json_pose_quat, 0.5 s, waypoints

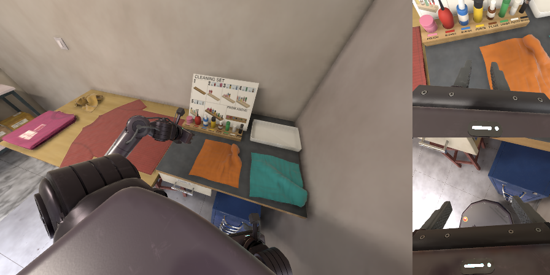R 242 27 21, 20 52 -83, 73 -65 -22, 110. L 434 392 147, 70 1 -71, 2 -100 0, 34. Base. Head 38 48. Camera 113 50 645, 52 41 -75, 62 -79 0
{"right": {"position": [0.242, 0.027, 0.021], "rotation": [0.210, -0.885, -0.364, -0.202], "gripper": 0.110}, "left": {"position": [0.434, 0.392, 0.147], "rotation": [0.004, -0.925, -0.009, -0.379], "gripper": 0.034}, "base": [0.000, 0.000, 0.000], "head": [0.667, 0.841]}

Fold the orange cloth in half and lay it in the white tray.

{"right": {"position": [0.243, 0.026, 0.020], "rotation": [0.212, -0.885, -0.363, -0.202]}, "left": {"position": [0.433, 0.392, 0.147], "rotation": [0.005, -0.925, -0.010, -0.379]}, "base": [0.021, 0.018, 0.211]}
